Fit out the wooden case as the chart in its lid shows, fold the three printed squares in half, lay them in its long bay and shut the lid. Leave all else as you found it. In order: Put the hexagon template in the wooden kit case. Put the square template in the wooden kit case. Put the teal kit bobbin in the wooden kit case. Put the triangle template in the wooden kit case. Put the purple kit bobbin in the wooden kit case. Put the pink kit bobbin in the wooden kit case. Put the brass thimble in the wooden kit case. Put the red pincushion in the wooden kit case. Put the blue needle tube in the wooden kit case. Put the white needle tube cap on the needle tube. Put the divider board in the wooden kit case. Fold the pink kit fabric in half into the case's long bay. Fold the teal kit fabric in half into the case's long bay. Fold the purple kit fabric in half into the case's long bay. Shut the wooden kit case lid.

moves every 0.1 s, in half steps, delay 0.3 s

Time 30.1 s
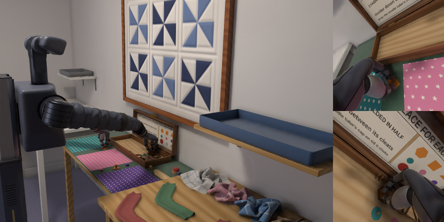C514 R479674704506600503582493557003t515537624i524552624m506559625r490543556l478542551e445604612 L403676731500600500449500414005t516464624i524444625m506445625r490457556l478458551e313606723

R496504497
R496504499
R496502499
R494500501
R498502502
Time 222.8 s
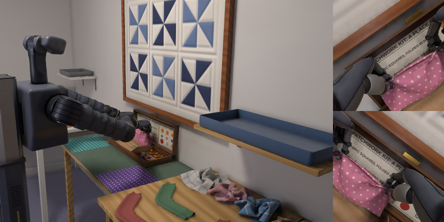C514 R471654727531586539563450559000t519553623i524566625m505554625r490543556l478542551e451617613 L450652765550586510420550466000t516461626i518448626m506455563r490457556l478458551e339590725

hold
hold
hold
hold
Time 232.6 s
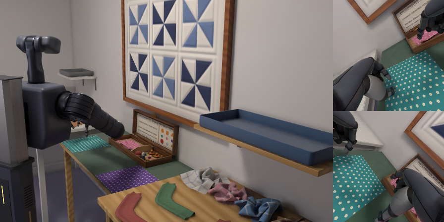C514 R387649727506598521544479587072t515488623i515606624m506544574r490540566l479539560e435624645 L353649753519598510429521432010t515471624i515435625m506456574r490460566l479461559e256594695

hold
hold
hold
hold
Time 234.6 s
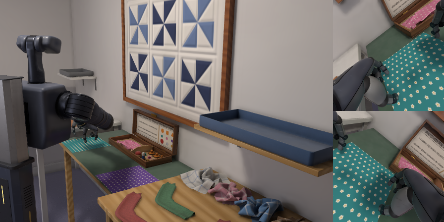C514 R381668735494600508578500563036t515512624i515581626m506544574r490540566l479539560e419615655 L354669774505599491412500452036t515488624i515418625m506456574r490460566l479461559e283603708

L500510500
hold
R500500500
hold
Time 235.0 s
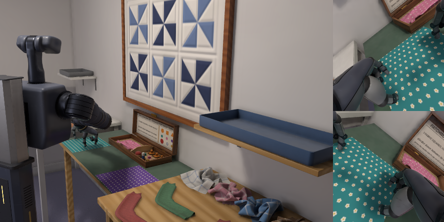C514 R380674736493599508578500562037t515511624i515582626m506544574r490540566l479539560e416615655 L354674775505599491412500453036t515488624i515418625m506456574r490460566l479461559e287606708

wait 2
L500500498
R500502498 L500502498
L500504500
R500502500 L500504500
L500504498
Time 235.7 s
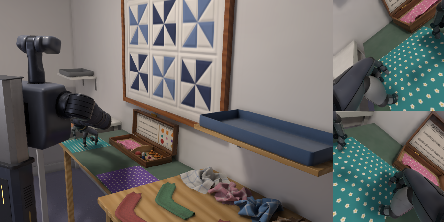C514 R380675736493599508578500562037t515511624i515582626m506544574r490540566l479539560e416615655 L354675775505599491412500453036t515488624i515418625m506456574r490460566l479461559e287606708

L500504498
R500500500 L500504500
R500502500 L502504500
L500504498
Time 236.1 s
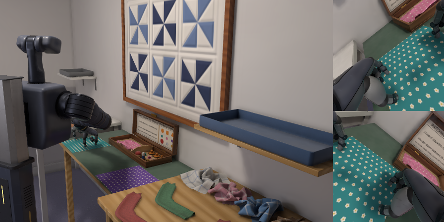C514 R380675736493599508578500562037t515511624i515582626m506544574r490540566l479539560e416615655 L354676775505599491412500453036t515488624i515418625m506456574r490460566l479461559e287607708

L500504498
R500500500
R500502500 L500502500
L500502500
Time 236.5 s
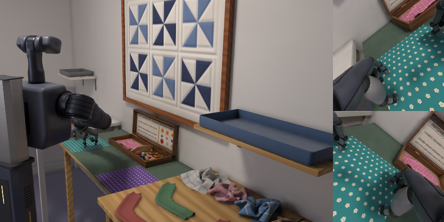C514 R380675736493599508578500562037t515511624i515582626m506544574r490540566l479539560e416615655 L354677775505599491412500453036t515488624i515418625m506456574r490460566l479461559e287607707

hold
R498500498t500509500i500492500 L500500498t500490500i500508500
R496500497t500513500i500488500 L496500497t500487500i500512500
R494500497t500512500i500488500 L495500495t500488500i500512500
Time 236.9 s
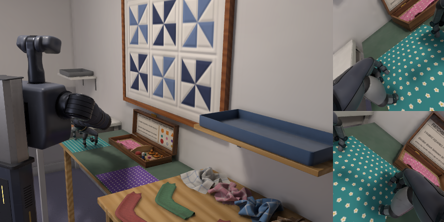C514 R380676736493599508578500562037t515511624i515582626m506544574r490540566l479539560e416615655 L354677775505599491412500453036t515488624i515418625m506456574r490460566l479461559e287607707

R494500497t500510500i500487500 L495500495t500490500i500512500
R494500497t500509500i500494500 L495500495t500490500i500511500
R494500497t500508500i500493500 L494500497t500498499i500503499
R494500497t500501500i500494499m500500499r500500499 L494500497t501493498i501507498m500501498r500500498l500500499
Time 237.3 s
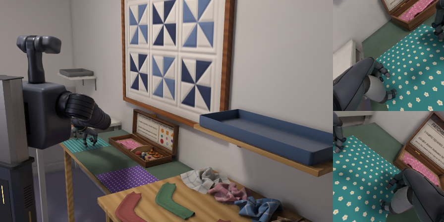C514 R379676735493599508578500562018t515524624i515569626m506544574r490540566l479539560e416615655 L354677774505599491412500453018t515476624i515430625m506456574r490460566l479461559e287607707

R495498495t500505498i501489497m500500498r500500498l500500498 L497498495t500499500i500500501m500501500r501500500l501500500
R495500495t500501499i500498499m500499500r500500499l499500500 L497498495t500496500i500504500
R496502497t500506499i501496499m500500499l500500499 L495500495t500493498i501508498m500500498r500500498l500499498
R494504497t500509498i501493498m500500497r500500497l500500498 L494500497t500501500i500501500m500499501r499500500l500500501
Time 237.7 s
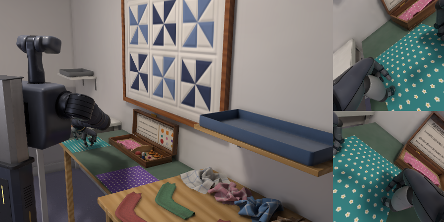C514 R378676735493599508578500562007t515531624i516561626m506544574r490540566l479539560e415616655 L352677774504599491412500453007t515469624i516438624m506456573r490460566l478461559e285607707

R494502497t501511497i502490497m500500497 L494502497t500497499i500503499m500499500r499500500l500500499
R494502497t500497501i499505501m500500502r500500502l500500501 L495504495t500503502i499495502m500500502r500500502l500500501
R494502497t499494502i498509502m500500502r500500502 L495504493t500499500i500502500m499500500r501500500
R494502497i498508502m500500502r500500502 L495506493t500502501i500496501m500500501r500500501l500500501
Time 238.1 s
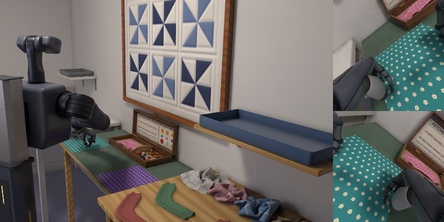C514 R377676734493599508578500562000t515537623i517554624m506544572r490540564l479539558e414616655 L351677773504599491412500453000t515464623i516445624m507457572r490460564l479461558e283607706

R494500497m500500501r500500501 L495506495t500502501i500496501
R494502497 L495506495i500496501
Li499496501
hold
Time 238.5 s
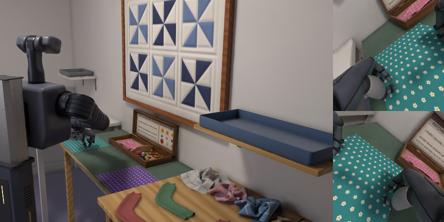C514 R376677733493599508578500562002t515534624i516559625m506544573r490540565l478539559e414616655 L351678772505600491412500452000t515465624i516443625m506456574r490460566l479461559e282607706

Lt500502500
hold
Lt500502500
hold
L500504498
R500496502 L500500498t500499500
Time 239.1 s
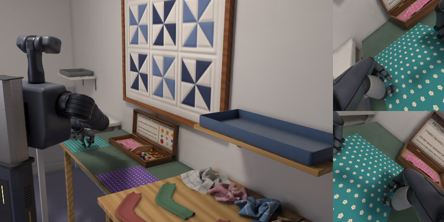C514 R375677733493599508578500562003t515533624i516560625m506544574r490540566l478539559e413617655 L350678772505599491412500452004t515467624i516440626m507456574r490460566l478461560e281607705

R507494505 L506496503498500502500t500499500
R518494512498500502500 L517496509497500504500
R528498516497500504500 L526498515497500506500i500500499
R529500518497502506500 L527498519497500506500i500501499
R529500518497502506500 L527498519497500506500i500501500
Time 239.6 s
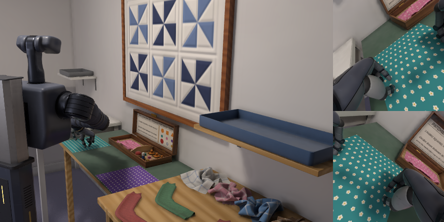C514 R376676734493599508578500562003t515533624i516560625m506544574r490540566l478539559e414616655 L351677772504599490412499452005t515467624i515438626m507456574r490460566l478461560e281607706

R527498517497500504500 L525500517497500506500i500501500
R522502514497500504500 L520502514
R511508506 L511508506
R502510500 L502508502
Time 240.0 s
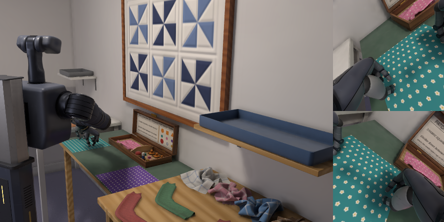C514 R382676737490599505579505561003t515533624i516560625m506544574r490540566l478539559e416615655 L356677776500599487412494453004t515466624i515439626m507456574r490460566l478461560e291607708

R498508500 L498508500
L498510500i500497501
R500504500 L498512500i499497501
R500506500 Li499496502
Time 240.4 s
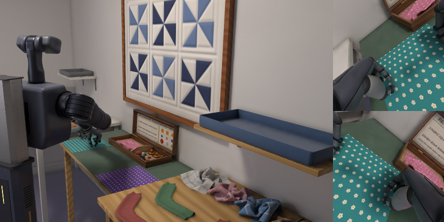C514 R384677739488599504579507561003t515533624i516560625m506544574r490540566l478539559e416615655 L358678777500599487412493453003t515466624i516442625m507456574r490460566l478461560e297607709

Li499495502
Li499494502
Ri500501501
Li499493502
Li499492502
hold
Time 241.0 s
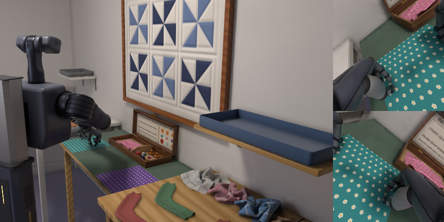C514 R384677739489599505579506562003t515533624i516560625m506544574r490540566l478539559e416615655 L359678777500599488412494452002t515466624i516443625m507456574r490460566l478461560e298608709

L498514498i498492501
Ri499502500 Li498491501
hold
L498512500i498491502
R500504500500500498500 L498510500500500498500i498490502
R498504500501500496500 L496510497
R496504497 L493510497
R494504497 L493510495i498491502
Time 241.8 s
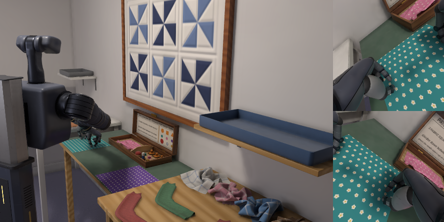C514 R384677739489599505579506562004t515533624i516560625m506544574r490540566l478539559e416615655 L358678777500599488412494452003t515466624i516441625m507456574r490460566l478461560e297608709

R493504497 L491510494i498492502
R491504494 L489510494
R491504494 L489512494
R493504495i500498499 L489512494i499497501
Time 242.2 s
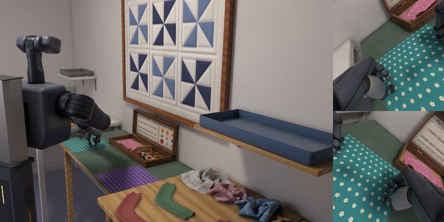C514 R384677738491599506579504562005t515533624i515562626m506544574r490540566l478539559e415615655 L358677777501599488412496452004t515466624i515438625m507456574r490460566l478461560e295608709

R493504497 L489512494i500499501
R493504497 L487514493i500502500
R491502496i500499500 L487514491i500504499
R493502497 L487514493i501507499
